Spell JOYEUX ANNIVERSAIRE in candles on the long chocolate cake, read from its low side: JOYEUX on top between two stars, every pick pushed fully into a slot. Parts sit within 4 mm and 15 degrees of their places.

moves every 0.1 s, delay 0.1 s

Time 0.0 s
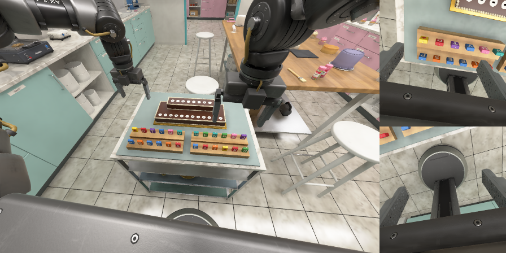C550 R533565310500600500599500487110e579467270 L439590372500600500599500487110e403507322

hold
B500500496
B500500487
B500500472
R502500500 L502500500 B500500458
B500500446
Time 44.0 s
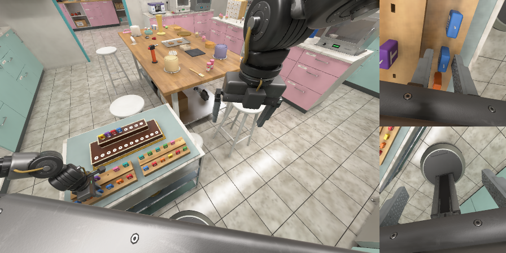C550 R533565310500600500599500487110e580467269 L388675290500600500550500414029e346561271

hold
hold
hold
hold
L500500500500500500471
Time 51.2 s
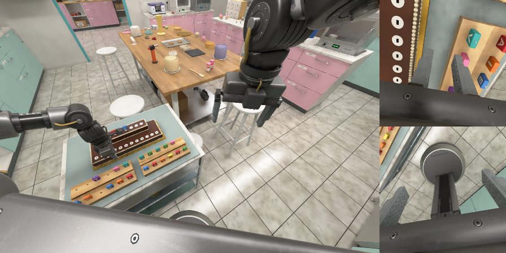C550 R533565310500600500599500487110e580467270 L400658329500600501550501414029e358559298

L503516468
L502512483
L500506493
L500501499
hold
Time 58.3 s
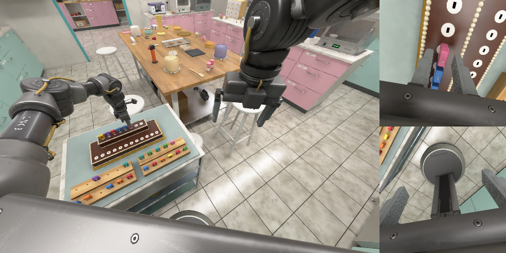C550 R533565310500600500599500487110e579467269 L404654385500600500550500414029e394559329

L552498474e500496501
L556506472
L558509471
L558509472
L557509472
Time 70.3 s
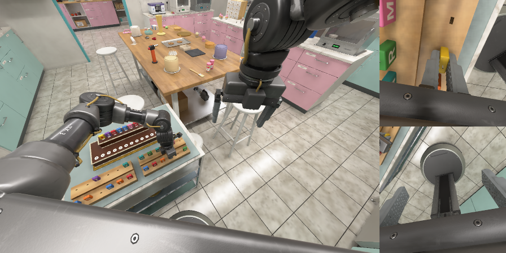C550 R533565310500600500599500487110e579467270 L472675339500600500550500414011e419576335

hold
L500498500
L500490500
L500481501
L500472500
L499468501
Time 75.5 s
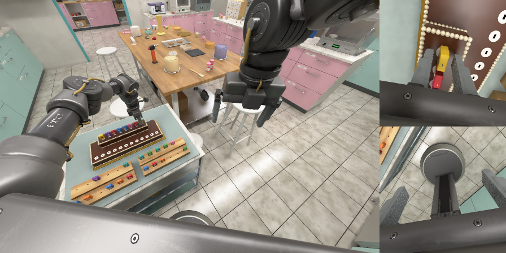C550 R533565310500600500599500487110e579467270 L418656393499600500550500414029e414563336

L501465477
L501476462
L501490450
L500503444e452496474
L501509443e459501477
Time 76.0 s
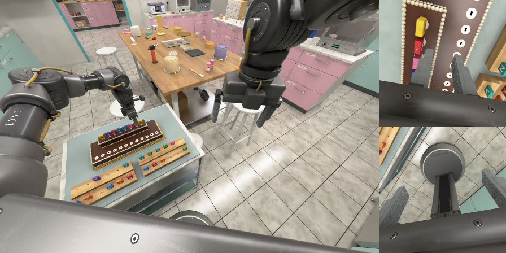C550 R533565310500600500599500487110e579467270 L419645378499600501550501414029e395552330

L502512443499500499500e465504478
L502512443
L501512443
L501512442
L502512443
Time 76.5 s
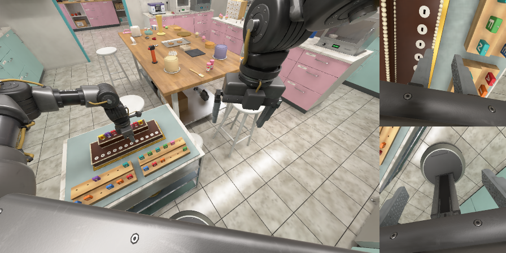C550 R533566310500600500599500487110e579467270 L419651352499600500550501414029e377554319

L502512443e482508483
L501512444e485506485
L501512444e486509485
L502513445e489512487
L501515447
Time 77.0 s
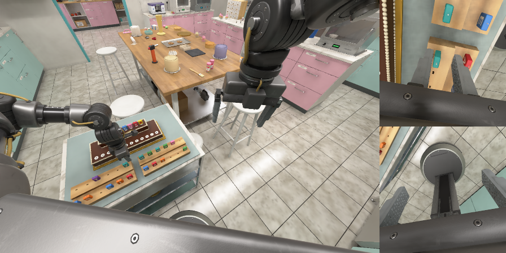C550 R533565310500600500599500487110e579467270 L420656325500600500550500414029e369558311

L501519457
L501519470
L501513484
hold
hold
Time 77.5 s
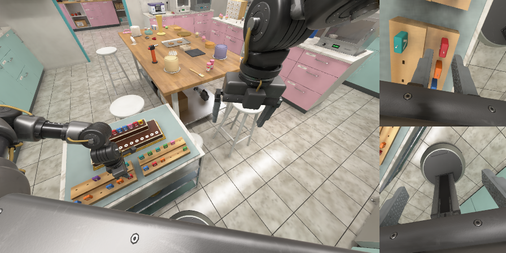C550 R533565310500600500599500487110e580467270 L420663309500600500550500414029e367565307

hold
L500502500
L500513499
L500526498
L499530499
L499527499
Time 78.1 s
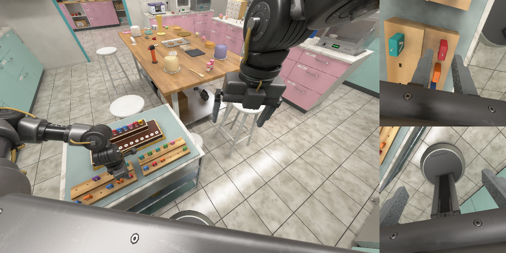C550 R533565310500600500599500487110e579467270 L420668309500600500550500414029e367568307

L499515500
L500507499
hold
hold
hold
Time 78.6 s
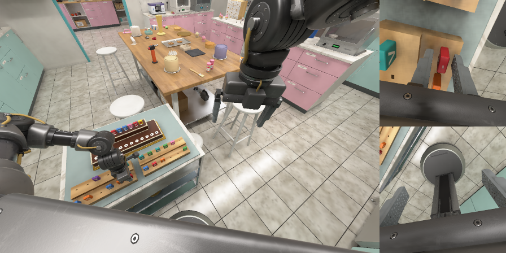C550 R533565310500600500599500487110e579467270 L420675309500600500550500414029e368572307

hold
L500499500500500500471
hold
hold
hold
hold
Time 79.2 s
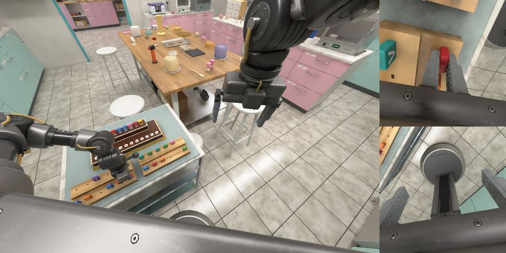C550 R533565310500600500599500487110e579467270 L420675309500600500550500414011e368572307

hold
L500499500
L500491500
L500481500
L500472500e496481502
L498468501
L486469507500500500500
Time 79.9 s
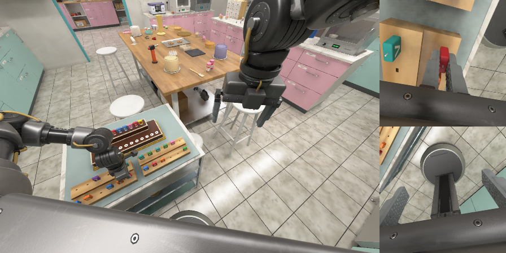C550 R533565310500600500599500487110e579467270 L420670309500600500550500414011e367569306

L471472514
L456480520
L448486524
L444491525
L443492527
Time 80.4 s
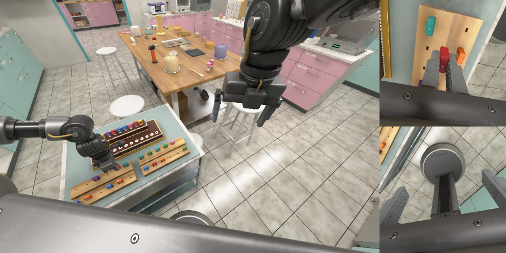C550 R533565310500600500599500487110e579467270 L406657316500600500550500414011e356559295

L444493527
L444493527e491491483
L443494527
L444495526
L452499522
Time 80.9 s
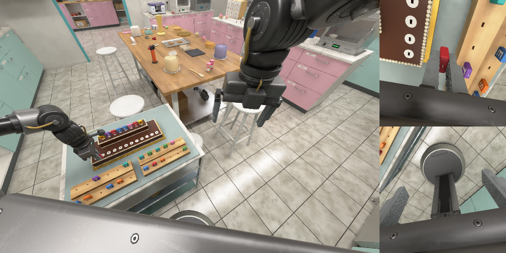C550 R533565310500600500599500487110e579467270 L379654329500600500550500414011e350555284

L462502517
L479503510
hold
L500500501
hold
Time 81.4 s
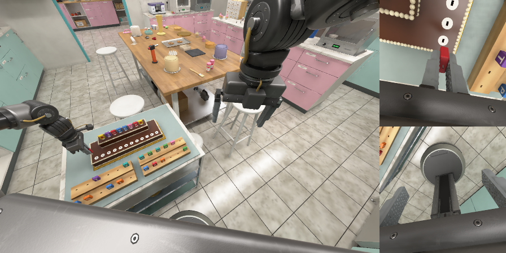C550 R533565310500600500599500487110e580467270 L364654335500600500550500414011e351555284

hold
L500511500
L500521499
L500524499
L501519500
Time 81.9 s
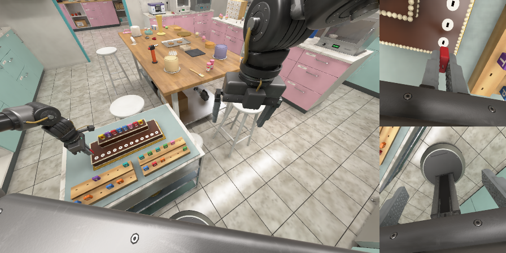C550 R533565310500600500599500487110e579467270 L363658336500600500550500414011e351556285

L501516500
L501515499
L500516499
L500516500
L500512500
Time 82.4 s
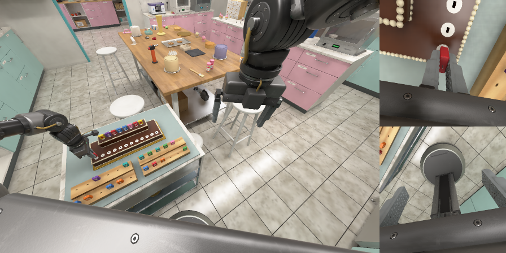C550 R533565310500600500599500487110e579467270 L364666335500600500550500414011e353559288

hold
hold
hold
hold
L500500500500500500518
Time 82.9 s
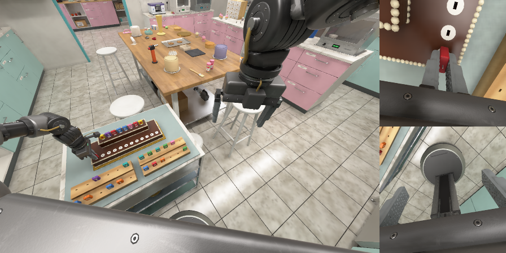C550 R533565310500600500599500487110e579467270 L364669335500600500550500414011e353561289

hold
hold
L500500500
L500498500
L500487500
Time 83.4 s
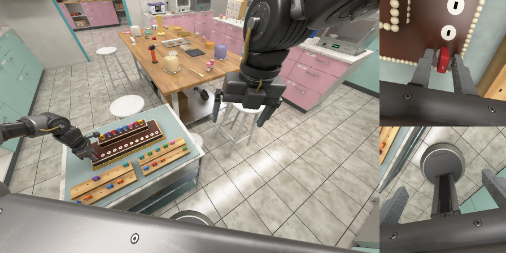C550 R533565310500600500599500487110e579467270 L364669335500600500550500414029e353561289

L503475500
L515472500
L530477500e500490501
L545487500e506494513
L554494501
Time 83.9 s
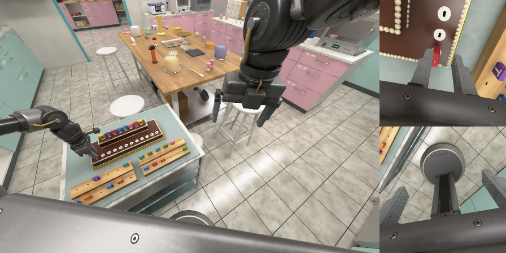C550 R533565310500600500599500487110e580467270 L371660336500600501550501414029e352557287

L556500500
L557501501
L556503500
L557503500
L556502500e525504533
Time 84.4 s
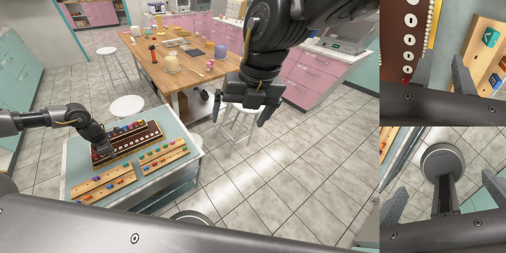C550 R533565310500600500599500487110e579467270 L394659336500600500550500414029e358558298

L557502500e528504534
L556503500e532504535
L555504500
L547507500
L536508500
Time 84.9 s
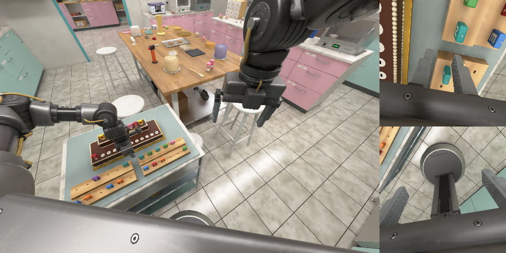C550 R533565310500600500599500487110e579467270 L423661336500600500550500414029e373561314

L521506499
hold
hold
L499500500
hold
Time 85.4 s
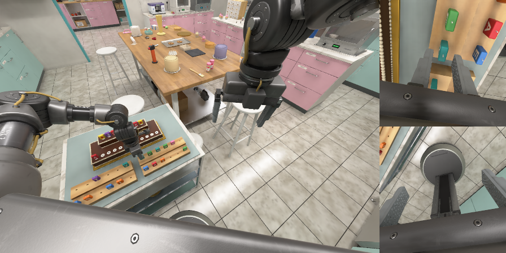C550 R533565310500600500599500487110e579467270 L431663336500600500550500414029e380564320

L500505500
L500514499500500499500
L499521499
L499521499
L500515499
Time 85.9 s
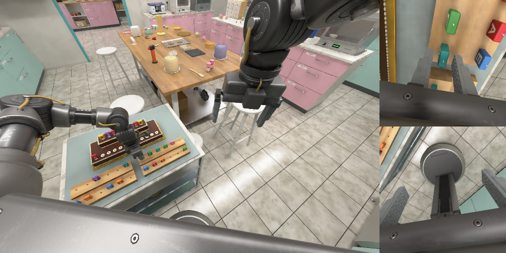C550 R533565310500600500599500487110e579467270 L430668335501600500550500414029e380567320

hold
hold
hold
hold
hold
hold
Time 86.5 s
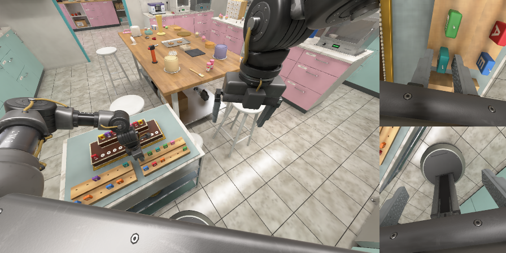C550 R533565310500600500599500487110e579467270 L430671335501600500550500414029e381569320

L500500500500500500471
L500500500
hold
hold
hold
hold
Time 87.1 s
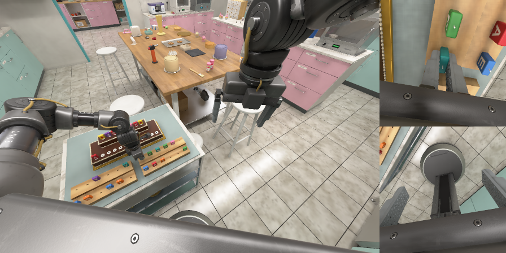C550 R533565310500600500599500487110e579467270 L430671335501600500550500414011e381569319

L500495500
L500486500
L500476500
L500470500
L492468500
L477472501e481479487
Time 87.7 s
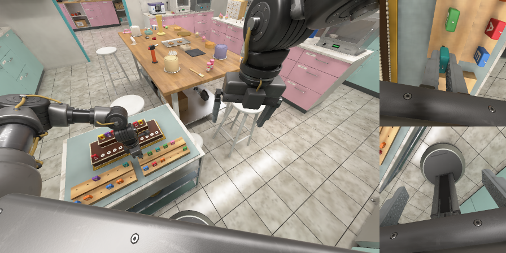C550 R533565310500600500599500487110e579467270 L430664335501600500550500414011e379565319

L461479503e472479478
L449486504
L442492504
L439495504
L440496504500500501500
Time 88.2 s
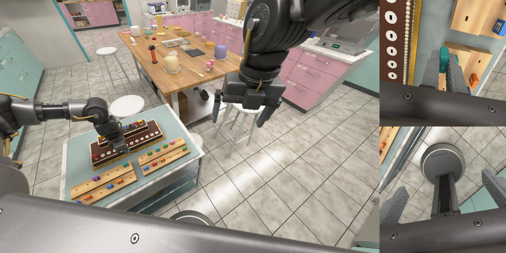C550 R533565310500600500599500487110e579467270 L412655337501600500550499414011e366557308

L441496505
L441497504
L441498504
L446500504
L454503504
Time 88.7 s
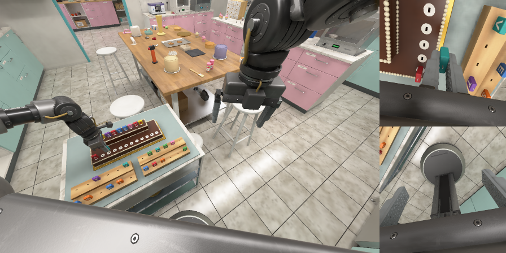C550 R533565310500600500599500487110e579467270 L384653339501600500550499414011e355555293

L469505503
hold
L497501500
hold
hold
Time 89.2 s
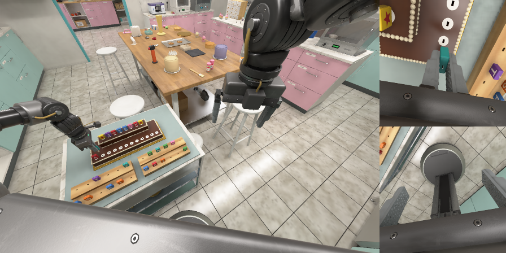C550 R533565310500600500599500487110e580467270 L371654340500600500550500414011e353556289

hold
hold
L500510500e502500504
L500520500
L500524499
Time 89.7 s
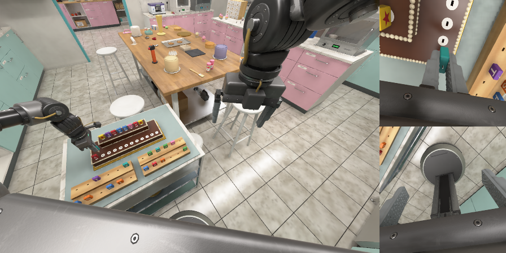C550 R533565310500600500599500487110e580467270 L371655340500600500550500414011e353556290

L500521499
L500517500
L500515500
L500516500
L500516499
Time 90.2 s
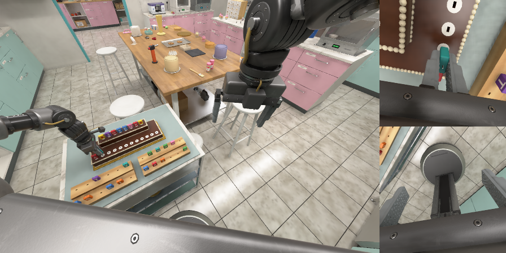C550 R533565310500600500599500487110e580467270 L371665340500600500550500414011e355559293

L500512499
L500505500
hold
hold
L500500500500500500518
hold
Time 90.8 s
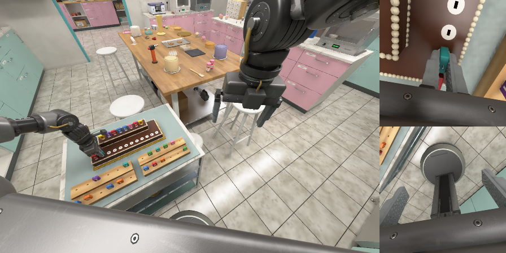C550 R533565310500600500599500487110e579467270 L371669340500600500550500414011e356561294

hold
hold
L501497500
L501486500
L504475500
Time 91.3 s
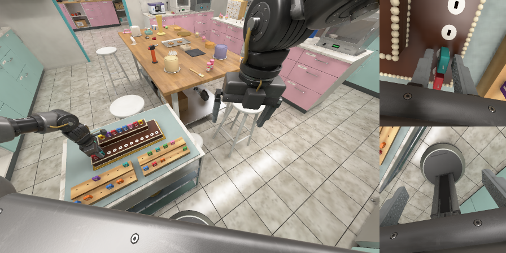C550 R533565310500600500599500487110e579467270 L371669340500600500550500414029e356561294

L517472502
L533478503
L548487506e512495521
L556495507
L559499507
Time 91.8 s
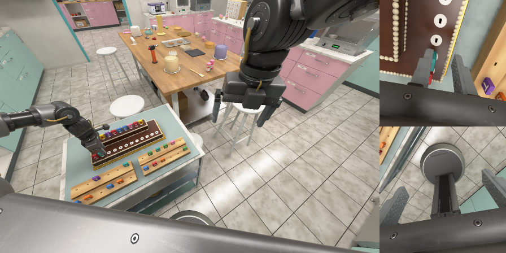C550 R533565310500600500599500487110e580467270 L379660341500600500550500414029e357557295

L559501506
L558502506
L559502505
L559502506
L559502506e538505534
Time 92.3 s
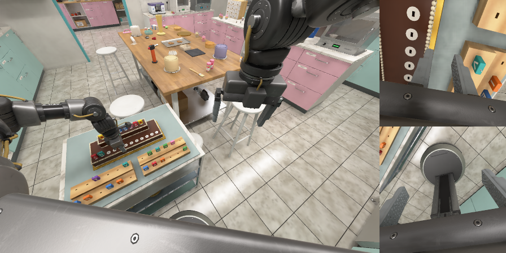C550 R533565310500600500599500487110e580466269 L409659344500600500550500414029e368559310

L559502507e542504534
L559502506
L558503506
L556504506
L548507505
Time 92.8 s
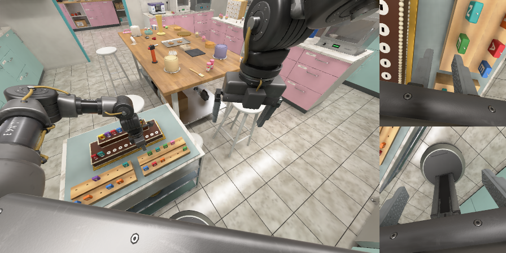C550 R533565310500600500599500487110e579467270 L434660346500600500550500414029e388562326

L536508503
L520506502
hold
hold
hold
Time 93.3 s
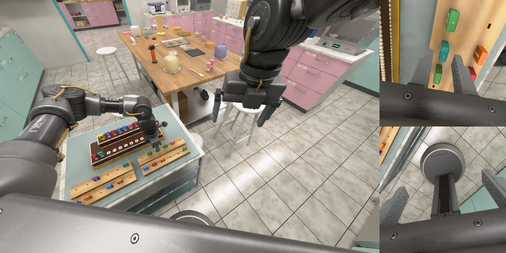C550 R533565310500600500599500487110e579466269 L452663348500600500550500414029e401566332

hold
hold
L501509499
L502517498
L501521498e506511500
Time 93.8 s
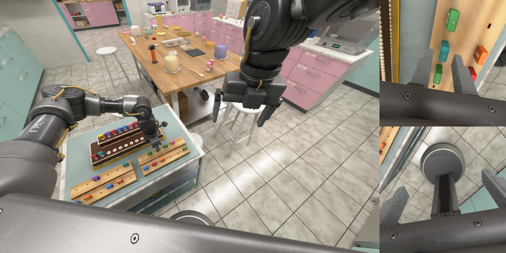C550 R533565310500600500599500487110e579467270 L452663348500600500550500414029e401567332

L500517500
L500510500
L500505499
hold
hold
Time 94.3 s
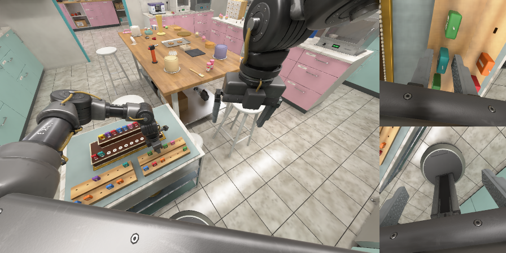C550 R533565310500600500599500487110e579467270 L452671348500600500550500414029e403571331

hold
hold
L500500500500500500471
hold
hold
hold
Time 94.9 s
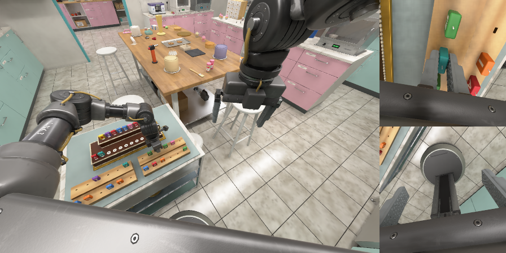C550 R533565310500600500599500487110e579467270 L452671348500600500550500414011e402571331

L500498500
L500490500
L500481500
L500472500
L498468500
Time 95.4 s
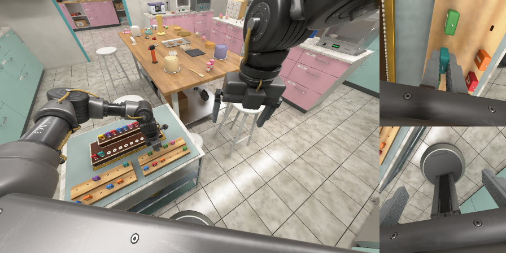C550 R533565310500600500599500487110e579467270 L452667348500600500550500414011e402569331

L485468500
L469471499
L452480497e459481481
L443488496
L438494496
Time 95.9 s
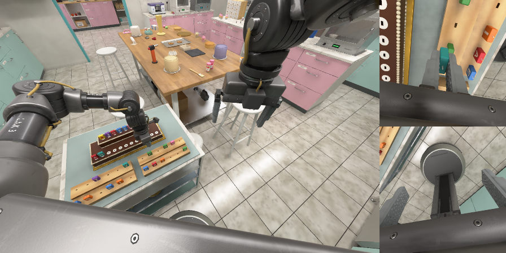C550 R533565310500600500599500487110e579467270 L442654348500600500550500414011e391560328

L437497497
L437498497
L437498497
L437497496e466492466
L437498496
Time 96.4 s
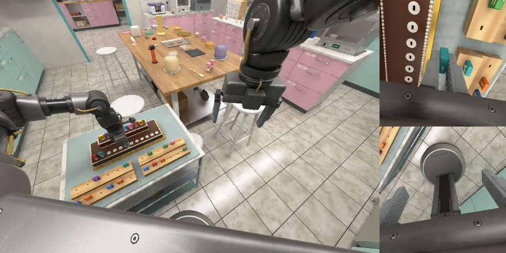C550 R533565310500600500599500487110e579467270 L410653346500600500550500414011e370557312

L438498496500499501500
L440500496
L448503497
L459507498
L477506499
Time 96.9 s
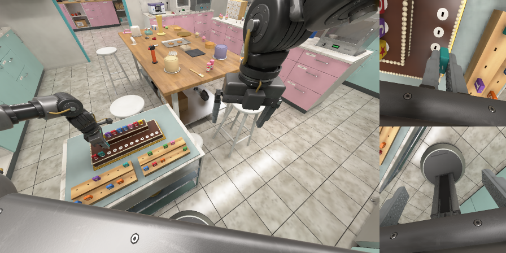C550 R533566310500600500599500487110e580467270 L382653344500600500551500414011e358555298

L491503500
hold
hold
hold
hold
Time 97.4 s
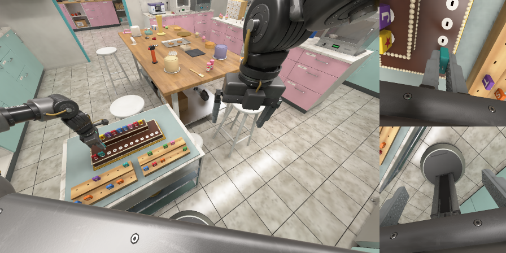C550 R533566310500600500599500487110e579467270 L378654344500600500551500414011e356556295

L500511500500501500500
L500521499500501499500
L500525499
L500520500
L500516500
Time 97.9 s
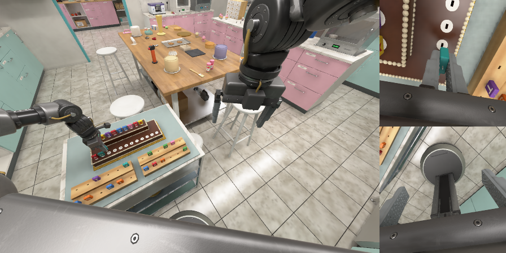C550 R533566310500600500599500487110e579467270 L378661344500600500550499414011e358558296

L500515500
L500516499e504506506
L500517500e505504507
L500512500e504504506
hold
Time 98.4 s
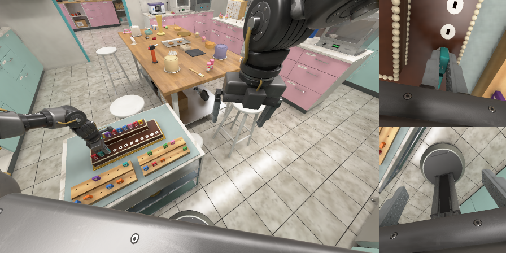C550 R533565310500600500599500487110e579467270 L378669344500600500550500414011e359561299

hold
hold
L500500500500500500518
hold
hold
hold
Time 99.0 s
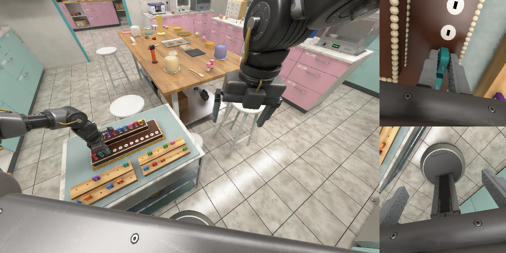C550 R533565310500600500599500487110e579467270 L378669344500600500550500414023e360561299

hold
L501491500
L501479500
L507472492
L517475477
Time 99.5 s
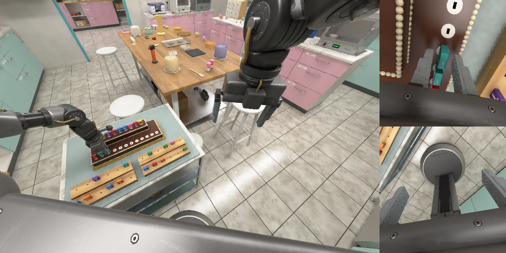C550 R533565310500600500599500487110e580467270 L378665344500600500550500414029e359560298

L527484463
L534492455
L537499450
L538502450
L538504450
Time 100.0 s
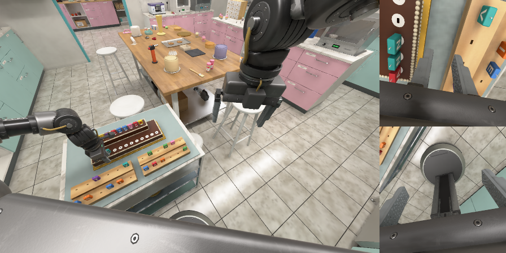C550 R533565310500600500599500487110e579467270 L392659325500600500550500414029e354558291

L538505450e505506506
L535507454
L529508463
L519508475
L509505488
